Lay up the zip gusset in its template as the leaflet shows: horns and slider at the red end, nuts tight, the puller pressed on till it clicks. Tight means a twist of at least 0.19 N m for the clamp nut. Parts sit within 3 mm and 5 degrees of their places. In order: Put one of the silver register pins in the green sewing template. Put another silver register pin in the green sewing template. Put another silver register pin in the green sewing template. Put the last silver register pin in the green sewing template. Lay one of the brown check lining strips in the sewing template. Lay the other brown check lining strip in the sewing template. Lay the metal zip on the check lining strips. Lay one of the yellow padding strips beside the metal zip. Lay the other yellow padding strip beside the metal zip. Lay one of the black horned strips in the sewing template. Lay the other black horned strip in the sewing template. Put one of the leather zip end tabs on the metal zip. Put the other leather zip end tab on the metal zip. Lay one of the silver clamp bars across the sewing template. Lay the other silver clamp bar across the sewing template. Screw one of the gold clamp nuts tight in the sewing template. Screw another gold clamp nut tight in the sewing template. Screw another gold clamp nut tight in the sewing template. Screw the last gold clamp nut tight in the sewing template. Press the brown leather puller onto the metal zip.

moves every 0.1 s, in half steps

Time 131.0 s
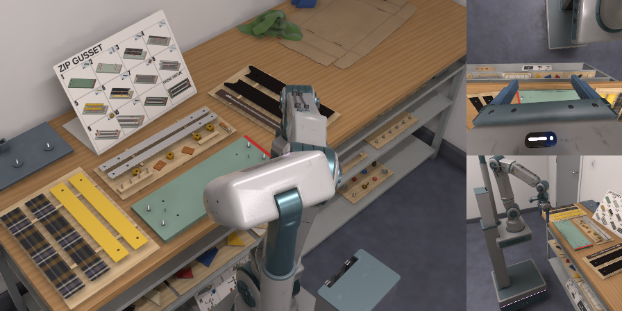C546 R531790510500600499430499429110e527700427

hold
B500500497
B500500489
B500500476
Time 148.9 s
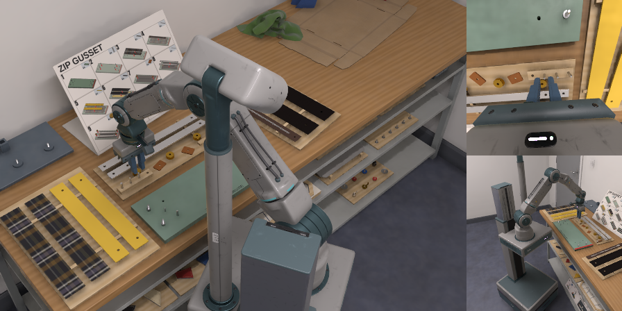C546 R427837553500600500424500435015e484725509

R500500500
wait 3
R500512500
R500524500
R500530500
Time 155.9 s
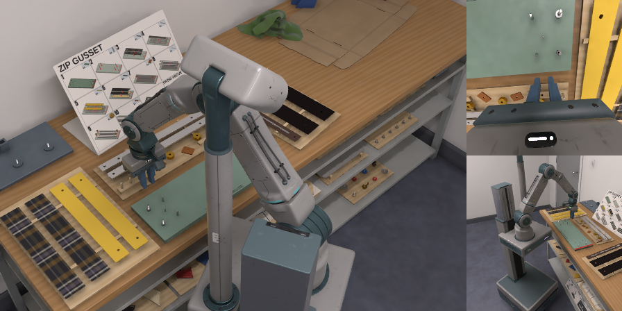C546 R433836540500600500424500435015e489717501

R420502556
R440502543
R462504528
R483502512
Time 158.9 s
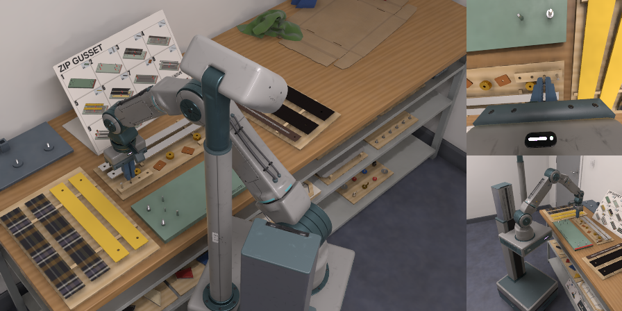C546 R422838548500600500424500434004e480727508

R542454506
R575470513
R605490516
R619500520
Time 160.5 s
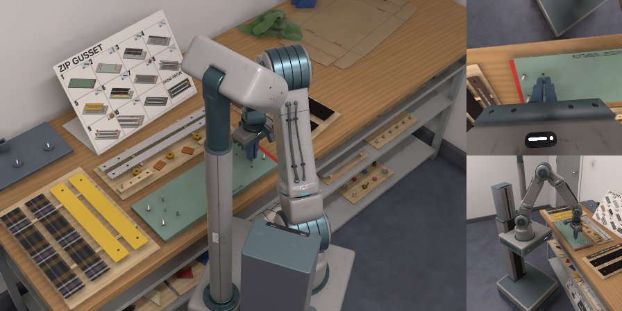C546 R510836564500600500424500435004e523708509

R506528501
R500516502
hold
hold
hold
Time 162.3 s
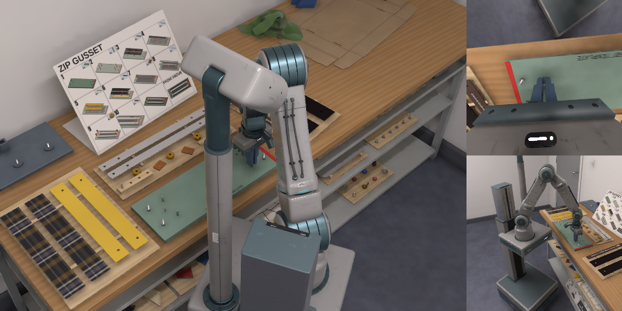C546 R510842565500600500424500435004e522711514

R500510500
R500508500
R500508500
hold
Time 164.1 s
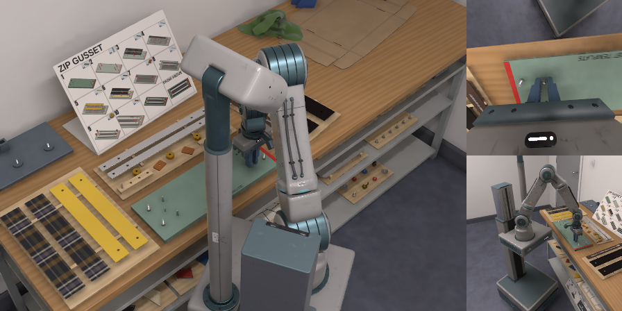C546 R510842565500600500424500435012e522712515

R486462497
R469468492
R436480486
R408494479
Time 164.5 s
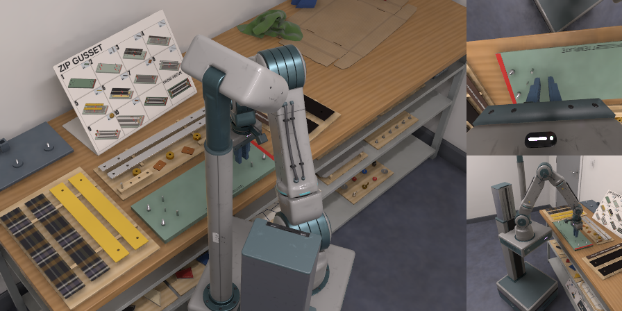C546 R499836563500600500424500435015e520709509

R392500477
R387500476
R385500473
R383500475
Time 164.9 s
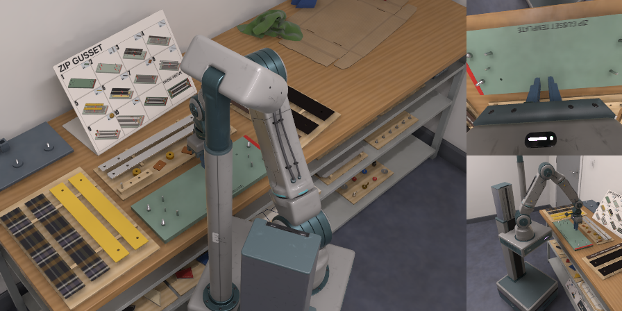C546 R478836558500600500424500435015e509711508

R385500475
R385498475
R385498475
R385500475
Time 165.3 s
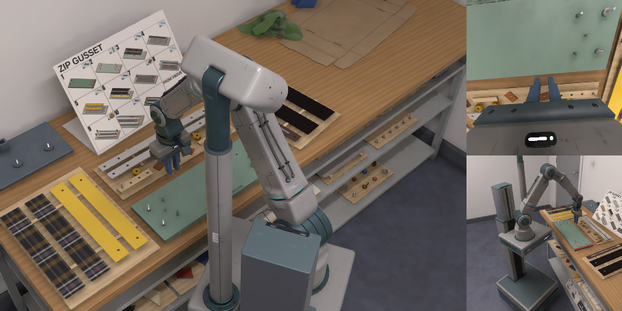C546 R449836551501600500424500435015e497715507

R385500475e438528491
R385500475e437532488
R389500474
R400500479
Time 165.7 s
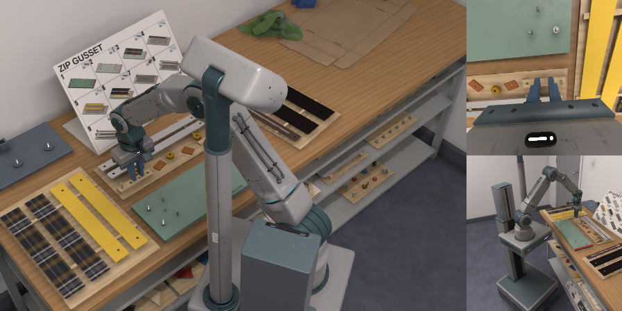C546 R425836545501600500424501435015e484723505

R426502483
R453504490
R479502495
R494500499
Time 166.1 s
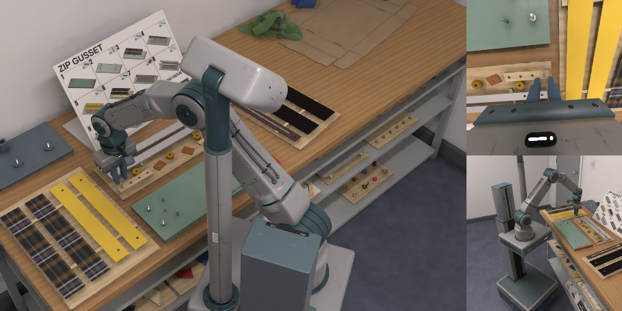C546 R416837543501600500424501435015e477727505

hold
hold
hold
hold
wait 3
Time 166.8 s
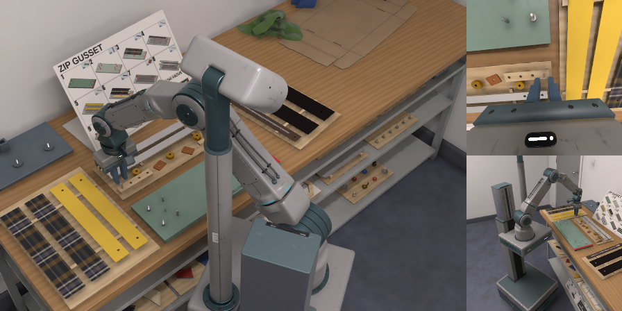C546 R416837543500600500424500435015e477727505

R500512500
R500524500
R500530500
R502526500
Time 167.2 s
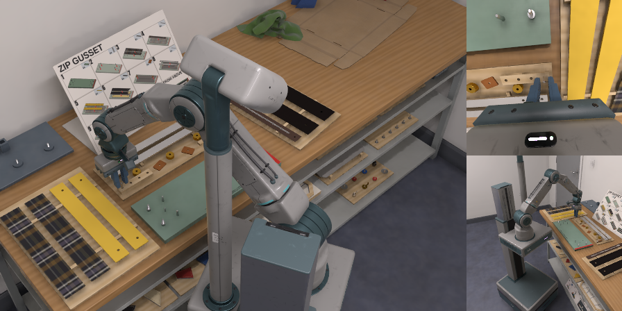C546 R416842543501600500424500435015e476729506

R502516500
R500506500
hold
R500498498500500502485
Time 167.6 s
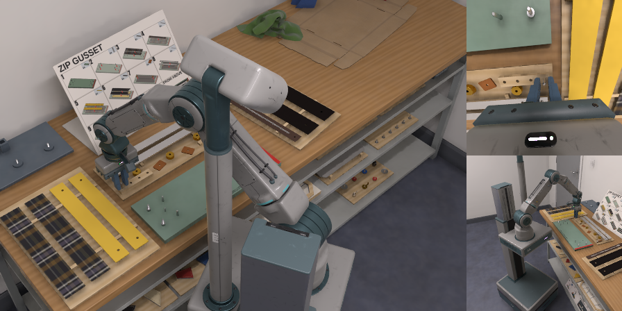C546 R416843544500600500424500435015e475730506

hold
R500500500500500500500
hold
R500500500
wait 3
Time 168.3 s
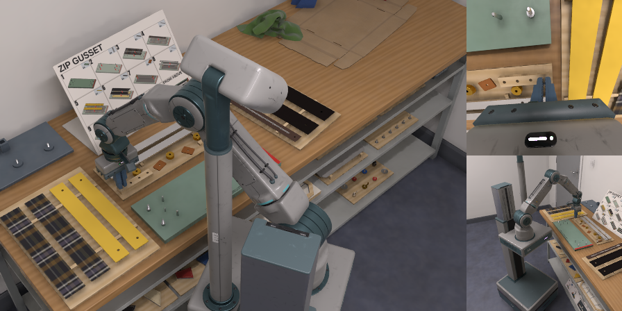C546 R416843543500600500424500435004e475730506

R502482500
R504464501
R517452506
R537452516
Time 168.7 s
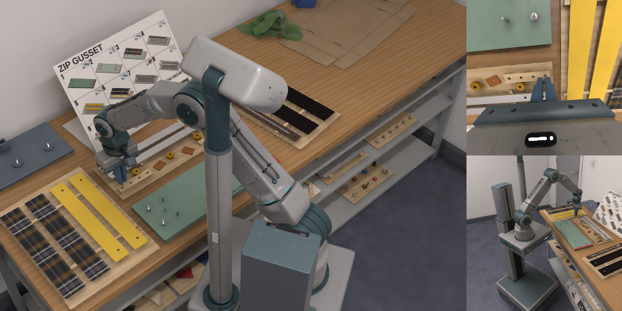C546 R416838544500600500424500435004e479727505

R571470528
R597490539
R611500544
R614500545
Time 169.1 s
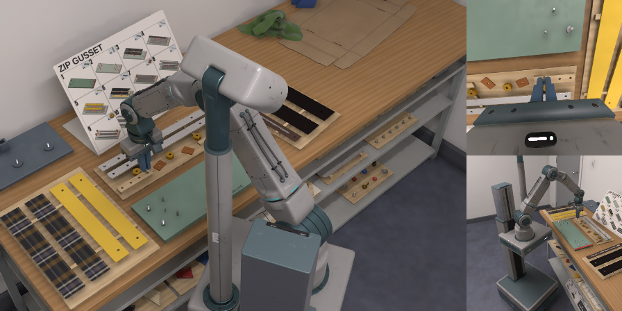C546 R436833552500600500424500435004e490719507

R616500546
R618500546500500498500
R616500546
R616500546
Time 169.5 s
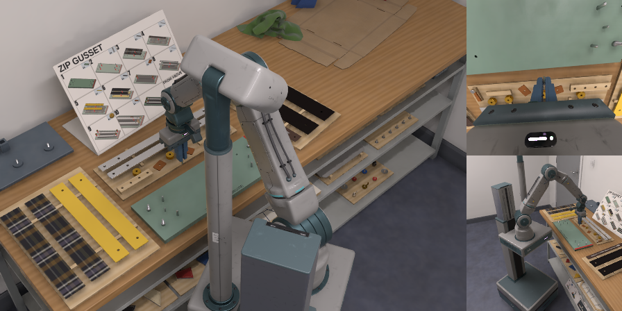C546 R462833562500600500425500434004e503715510

R616500548
R616500546
R612500545
R603502540e535498515
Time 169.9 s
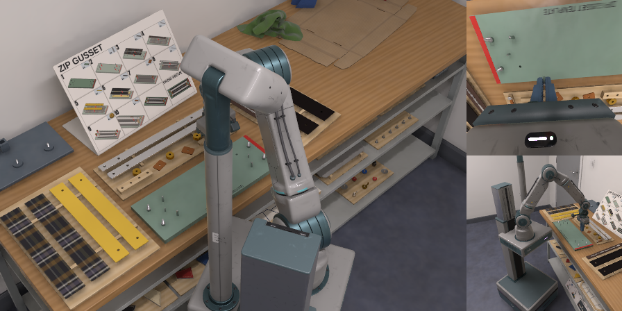C546 R484833572500600500424500434004e514713514

R577510530
R547522518
R522528510
R505528503
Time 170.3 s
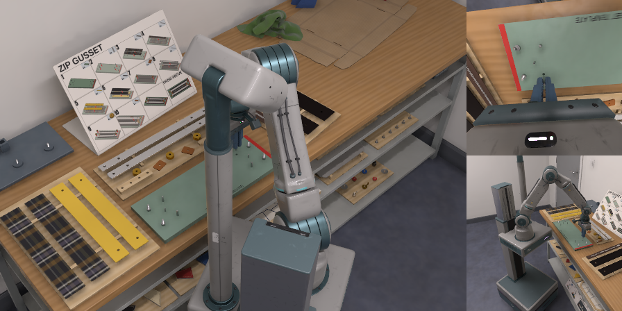C546 R498836578500600500424500434004e517715518

R500516500
R500504500
hold
hold
hold
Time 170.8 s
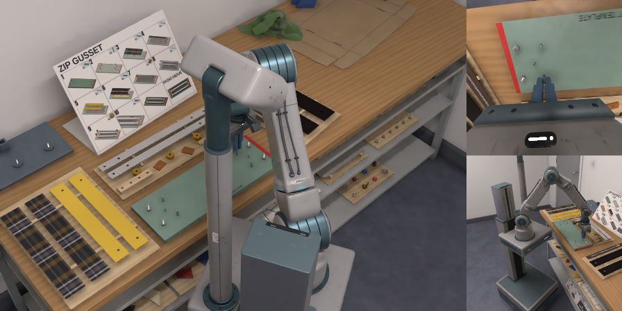C546 R498839578500600500424500435004e517716520

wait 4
R500502500
R500504500
R500506500
R500510500
